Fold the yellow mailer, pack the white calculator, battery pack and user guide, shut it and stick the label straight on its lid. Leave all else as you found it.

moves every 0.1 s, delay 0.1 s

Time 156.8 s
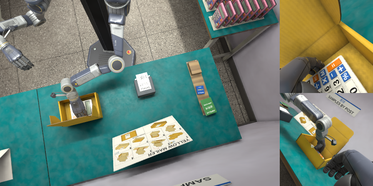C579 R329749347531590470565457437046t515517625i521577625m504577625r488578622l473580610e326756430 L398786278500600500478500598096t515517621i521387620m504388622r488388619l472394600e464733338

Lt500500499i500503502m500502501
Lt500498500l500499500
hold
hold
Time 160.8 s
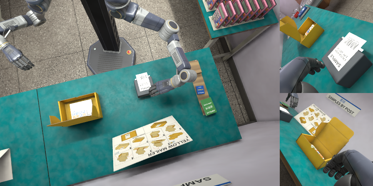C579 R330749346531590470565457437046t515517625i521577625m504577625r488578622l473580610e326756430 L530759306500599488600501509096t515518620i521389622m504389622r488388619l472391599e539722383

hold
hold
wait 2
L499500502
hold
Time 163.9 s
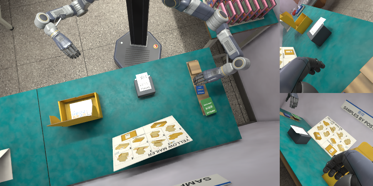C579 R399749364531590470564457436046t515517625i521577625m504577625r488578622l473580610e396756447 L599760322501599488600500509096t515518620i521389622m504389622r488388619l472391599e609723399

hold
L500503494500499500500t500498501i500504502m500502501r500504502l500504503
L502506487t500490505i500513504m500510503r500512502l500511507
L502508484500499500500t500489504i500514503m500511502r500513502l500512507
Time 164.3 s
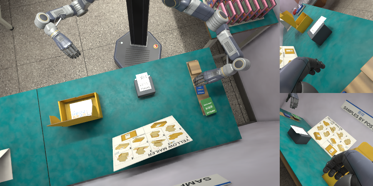C579 R399749364531590470564457436046t515517625i521577625m504577625r488578622l473580610e396756447 L599761319501599488600501510096t515515621i521394624m504392624r488393621l472396602e608722396

L502510484500498499500t500490503i500510502m500510502r500511501l500508504
L502511486t500492501i500506500m500512500r500511500l500507503
L501512489t500496500i500506500m500506500r500505500
L501515492499499500500t500495500m500505500r500505500l500502501
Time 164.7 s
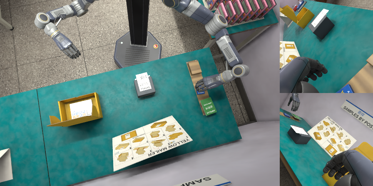C579 R399749364531590470564457436046t515517625i521577625m504577625r488578622l473580610e396756447 L600766313501599488599500511083t515504624i521405625m504406625r488407622l473408608e607722391

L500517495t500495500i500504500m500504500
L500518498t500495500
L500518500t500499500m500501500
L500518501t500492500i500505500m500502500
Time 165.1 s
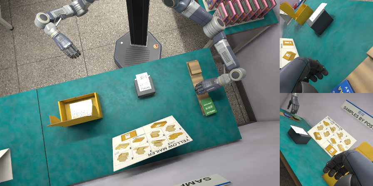C579 R399749364531590470564457436046t515517625i521577625m504577625r488578622l473580610e396756447 L600773311501599488599500512073t515498624i521410625m504410625r488409622l473409608e604724389

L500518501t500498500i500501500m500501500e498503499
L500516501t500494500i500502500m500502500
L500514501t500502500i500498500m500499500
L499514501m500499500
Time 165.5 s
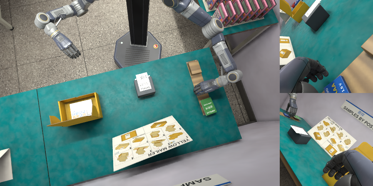C579 R399749364531590470564457436046t515517625i521577625m504577625r488578622l473580610e396756447 L600781311501599488599500512067t515493624i521413625m504411625r488410622l473408608e603726388

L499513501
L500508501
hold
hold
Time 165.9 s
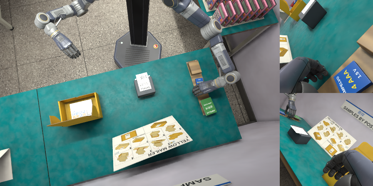C579 R399749364531590470564457436046t515517625i521577625m504577625r488578622l473580610e396756447 L600786311501599488599500512070t515496624i521411625m504410625r488410622l473408608e602728388

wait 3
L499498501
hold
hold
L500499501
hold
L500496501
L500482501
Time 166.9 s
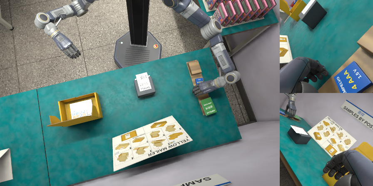C579 R399749364531590470564457436046t515517625i521577625m504577625r488578622l473580610e396756447 L600785311501599488599500512070t515496624i521411625m504410625r488410622l473408608e602728388

L500468504
L499474517500499500500
L499489531501498500500e510507532
L500504533e506511532
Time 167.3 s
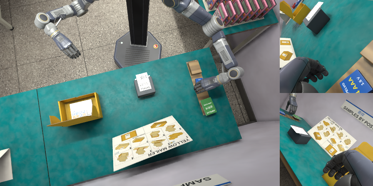C579 R399749364531590470564457436046t515517625i521577625m504577625r488578622l473580610e396756447 L600776315502599488599500513070t515496624i521411625m504410625r488410622l473408608e605727392

L500513526e501512524
L499516514
L499515504500499500500
L500514500
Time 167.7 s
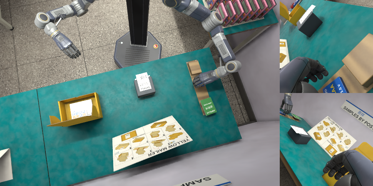C579 R399749364531590470564457436046t515517625i521577625m504577625r488578622l473580610e396756447 L600781324502599488599500514070t515496624i521411625m504410625r488410622l473408608e606732403

L500513501500500500500
L500508501
L500502501
hold
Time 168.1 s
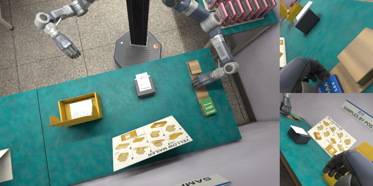C579 R399749364531590470564457436046t515517625i521577625m504577625r488578622l473580610e396756447 L600786324502599488599500514070t515496624i521411625m504410625r488410622l473408608e604734403

hold
Lt500496500i500505500m500504500r500504500l500504501
Lt500488500i500512500m500512500r500512500l500512501
Li500512500m500512500r500512500l500512500
Lt500489500i500510500m500512500r500512500l500510500
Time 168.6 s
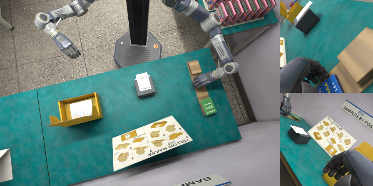C579 R399749364531590470564457436046t515517625i521577625m504577625r488578622l473580610e396756447 L600786324502599488599500514055t515489625i521419625m504418625r488417622l473417610e604734403

Lt500497500m500505500r500505500l500503500
Lt500501500i500501500m500499500r500505500l500504500
Lt500494499i500502499m500499499
Lt500488498i500504499m500502499
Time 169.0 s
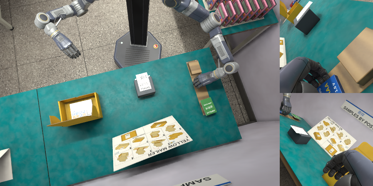C579 R399749364531590470564457436046t515517625i521577625m504577625r488578622l473580610e396756447 L600786324502599488599500514049t516487625i521424625m504423625r488425622l473424609e604734403

L500498501t500485498i500506499
L500487501m500503500
L499474501t500486498i500509499m500505500r500503499l500502500
L496463501500498500500t500486498i500510499m500506499e507488503
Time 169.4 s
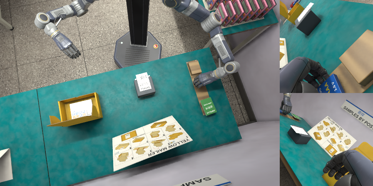C579 R399749364531590470564457436046t515517625i521577625m504577625r488578622l473580610e396756447 L600782324502599488599500514046t516484624i521423625m504423625r488426622l473426609e605733403

L491458501500495500500l500502500e508487505
L483462501501490501500e505494509
L475470501502485501500e502501511
L470479501502482501500e499506512
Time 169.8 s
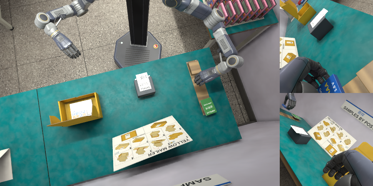C579 R399749364531590470564457436046t515517625i521577625m504577625r488578622l473580610e396756447 L595766324503599489597500525045t515484624i521424625m504424625r488428621l473428609e608729405

L468486501502481501500e497509512
L467490501502481501500e496510510
L466493501501481502500e496509508
L463495501501481502500
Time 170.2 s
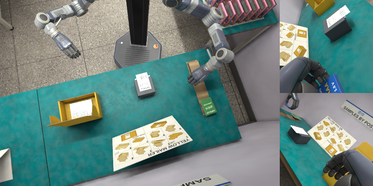C579 R399749364531590470564457436046t515517625i521577625m504577625r488578622l473580610e396756447 L581760325504600493586500551045t515484624i521424625m504424625r488428621l473428609e607732410

L460498501502481501500
L458499500502480501500
L457499500502480502500
L455499500502481502500e495504486
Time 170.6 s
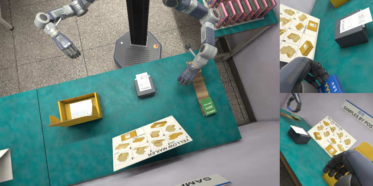C579 R399749364531590470564457436046t515517625i521577625m504577625r488578622l473580610e396756447 L563759325504600497567499574045t515484624i521424625m504424625r488428621l473428609e604737411

L454499499502481501500
L452500499502481501500
L449500499501481501500
L447500499501481501500
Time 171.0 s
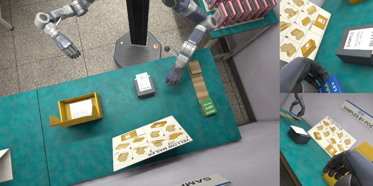C579 R399749364531590470564457436046t515517625i521577625m504577625r488578622l473580610e396756447 L542760324503600501544498590045t515484624i521424625m504424625r488428621l473428609e601739402

L446500499502481501500
L445500498502482501500r500499501e468497447
L445500498501483501500e462495448
L445500498501485501500e455495452
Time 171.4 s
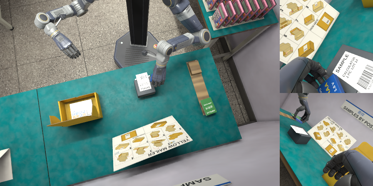C579 R399749364531590470564457436046t515517625i521577625m504577625r488578622l473580610e396756447 L518760323502600504518496598045t515484624i521424625m504424625r488427622l473428609e590739381

L448500498501487501500r500501500e453495459
L468500499500492501500
L489499501
L501499501
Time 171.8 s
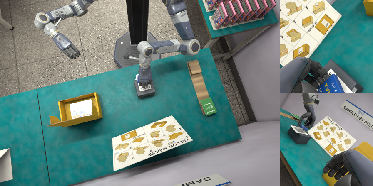C579 R399749364531590470564457436046t515517625i521577625m504577625r488578622l473580610e396756447 L500760322500600505502495600045t515484624i521424625m504424625r488427622l473428609e572738365

hold
hold
hold
hold
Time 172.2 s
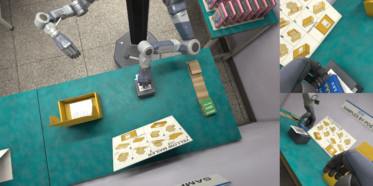C579 R399749364531590470564457436046t515517625i521577625m504577625r488578622l473580610e396756447 L501760322500600505502495600045t515484624i521424625m504424625r488427622l473428609e572738365

L501500500
hold
L502500501
hold
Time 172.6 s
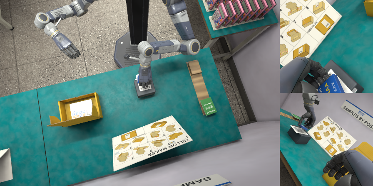C579 R399749364531590470564457436046t515517625i521577625m504577625r488578622l473580610e396756447 L501760322500600505502495600045t515484624i521424625m504424625r488427622l473428609e572738365

hold
B501497500
B504489500
B507478500
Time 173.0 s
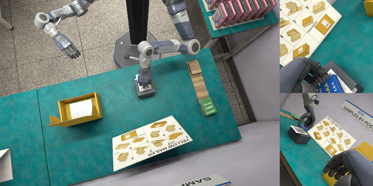C579 R399748364530590470564457436046t515517625i521577625m504577625r488578622l473580610e396756447 L501760322499600505502495600045t515484624i521424625m504424625r488427622l473428609e572738365

L497500500500500499500 B511467501
B514457501
B517449500
B519444500
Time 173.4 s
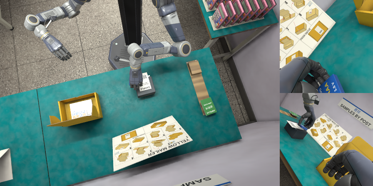C579 R379749360531590470564457436046t515517625i521577625m504577625r488578622l473580610e376756443 L481761318500600505502495600045t515484624i521424625m504424625r488427622l473428609e552738361

B520441501
L500499501 B520440501
B520441501
Lm500506498 B519444500
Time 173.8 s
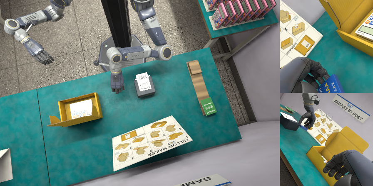C579 R355749354531590470564457436046t515517625i521577625m504577625r488578622l473580610e356756439 L457760313500600505502495600045t515484624i521424625m504424625r488427622l473428609e532738357

B517450500
B514458500
B511468501
B507478501
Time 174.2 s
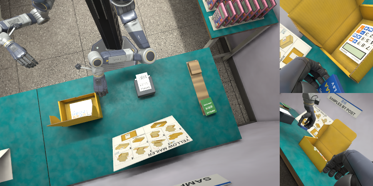C579 R333749350531590470564457436046t515517625i521577625m504577625r488578622l473580610e333756434 L435760308500600505502495600045t515484624i521424625m504424625r488427622l473428609e509738352

B503490500
hold
hold
hold
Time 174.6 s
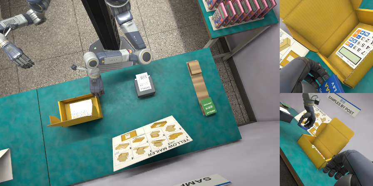C579 R330749349531590470564457437046t515517625i521577625m504577625r488578622l473580610e327756433 L432760308500600505502495600045t515484624i521424625m504424625r488427622l473428609e503738351

hold
hold
hold
hold
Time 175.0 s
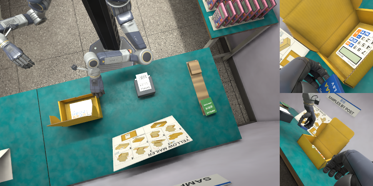C579 R330749349531590470564457436046t515517625i521577625m504577625r488578622l473580610e327756433 L432760308500600505502495600045t515484624i521424625m504424625r488427622l473428609e503738351

hold
L480500494499496498500
L459500487499492496500
L450500482499490495500
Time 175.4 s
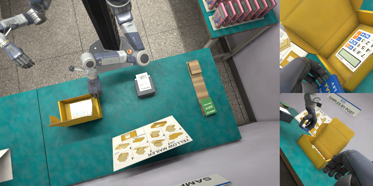C579 R330749349531590470564457437046t515517625i521577625m504577625r488578622l473580610e327756433 L426761306502600505498496600045t515484624i521424625m504424625r488428622l473428609e499737348

L452500479498490495500e444480476
L455501477498492495500e446478482
L458501474498493496500e447479488
L462503470498494497500e449480494
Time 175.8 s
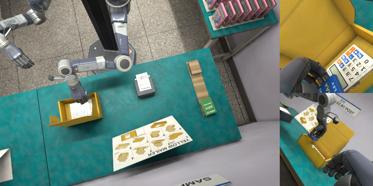C579 R330749349531590470564457436046t515517625i521577625m504577625r488578622l473580610e327756433 L405761296509599504484498599045t515484624i521424625m504424625r488427622l473428609e474729338

L465505466498495498500
L473510466
L482517468499499500500
L492525478
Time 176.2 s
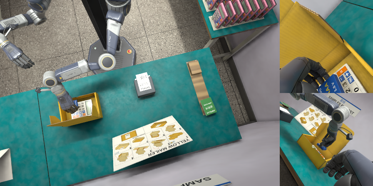C579 R330749349531590470564457436046t515517625i521577625m504577625r488578622l473580610e327756433 L391765282513599503477499597045t515484624i521424625m504424625r488427622l473428609e454721337

L499531489
L503526496
L502517500
L502513501
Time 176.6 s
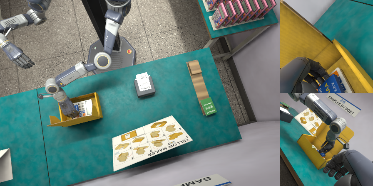C579 R330749349531590470564457437046t515517625i521577625m504577625r488578622l473580610e327756433 L390776277512599503477500597045t515484624i521424625m504424625r488427622l473428609e447722340

L502512501
L501507500
hold
hold
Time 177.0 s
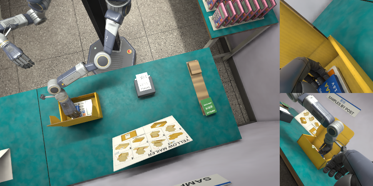C579 R330749349531590470564457437046t515517625i521577625m504577625r488578622l473580610e327756433 L390780277513599502477500597045t516485624i521425625m504424625r488428621l473428609e447724341

L501501501500500501500
hold
hold
L501499501500500500500
hold
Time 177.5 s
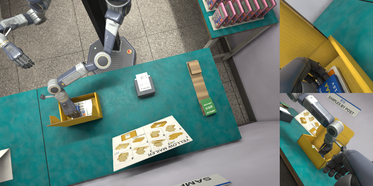C579 R330749349531590470564457437046t515517625i521577625m504577625r488578622l473580610e327756433 L390780277512599502477501597045t516485624i521425625m504424625r488428621l473428609e447724341

hold
hold
Lt501487499i499507499
L501500501t500495500i500503500m500502500
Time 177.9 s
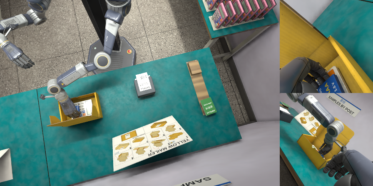C579 R330749349531590470564457437046t515517625i521577625m504577625r488578622l473580610e327756433 L390780277513599502477501597045t516485624i521425625m504424625r488428622l473428609e447724341

L501501501t500501500i500499500m500499500r500499500l500499500
Lt500502500i500498500m500498500r500498500l500498500
L502501501501500501500t500503500i500497500m500497500r500496500l500496500
Lt500504500i500496500m500496500r500495500l500495500
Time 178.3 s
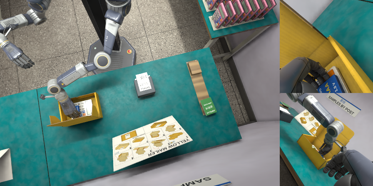C579 R330749349531590470564457437046t515517625i521577625m504577625r488578622l473580610e327756433 L390780277512599502477501597049t516487625i521423626m504422625r488427621l473426609e447724341

Li500495500m500496500r500491501l500489500
Lt500501500m500497500r500491500
Lm500498500r500494500
Lt499499500r500498500
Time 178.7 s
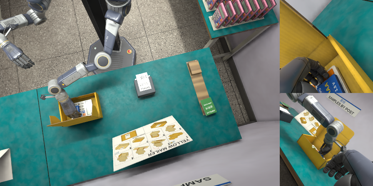C579 R330749349531590470564457437046t515517625i521577625m504577625r488578622l473580610e327756433 L390781277512599503477500597057t516490625i521418626m504418625r488417622l473416609e447725341

hold
L501499501
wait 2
L501498501
L501489501
L501477502
L502466507
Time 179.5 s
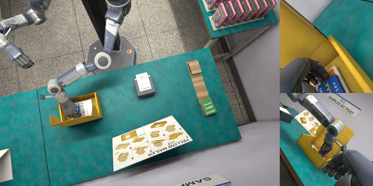C579 R330749349531590470564457437046t515517625i521577625m504577625r488578622l473580610e327756433 L390779277512599503477500597057t515489625i521417626m504418625r488417622l473415609e447724340

L505459515
L515466525500501500500
L528479534500502501500e539511495
L539490536501504503500e550518499
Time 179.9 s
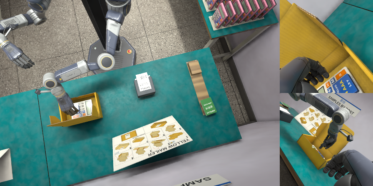C579 R330749349531590470564457437046t515517625i521577625m504577625r488578622l473580610e327756433 L392764283511599502478500598057t515489625i521417626m504417625r488417622l473415609e454722337

L544495533502505505500e554521505
L547497530503507505500e555522511
L548498528503508505500e555522517
L550499525502509504500e555521523
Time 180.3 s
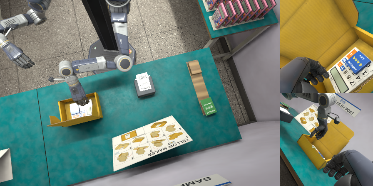C579 R330749349531590470564457437046t515517625i521577625m504577625r488578622l473580610e327756433 L410761297505600503485498599057t515489625i521417626m504417625r488417622l473415609e477731339

L551500522502511504500e555517528
L550500515501513502500
L548500507500515501500
L543500498500517500500
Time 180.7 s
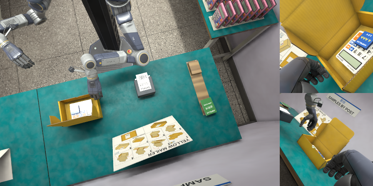C579 R330749349531590470564457437046t515517625i521577625m504577625r488578622l473580610e327756433 L432760305500600504502496600057t515489625i521417626m504417625r488417622l473415609e501739351

L537500490499518499500
L533500485498518499500e528495522
L532501483498518499500
L533501483498519499500
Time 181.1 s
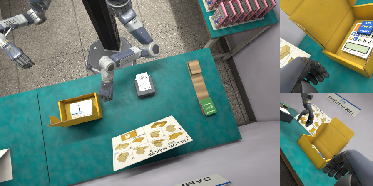C579 R330749349531590470564457437046t515517625i521577625m504577625r488578622l473580610e327756433 L448760302502600502528497596057t515489625i521417626m504417625r488417622l473415609e516740364

L534500483498519499500
L539500484498517499500
L545500488498515499500
L549500497498509499500e516496521
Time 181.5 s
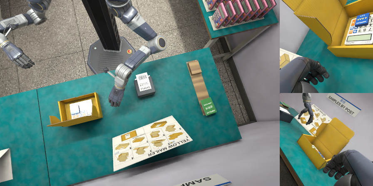C579 R330749349531590470564457437046t515517625i521577625m504577625r488578622l473580610e327756433 L464761294503600499553499585057t515489625i521417626m504417625r488417622l473415609e524737370

L551500507499502500500e515500528
L552499513499494500500e511504532
L551499514499488500500e508505532
L547499513500484500500e506505528
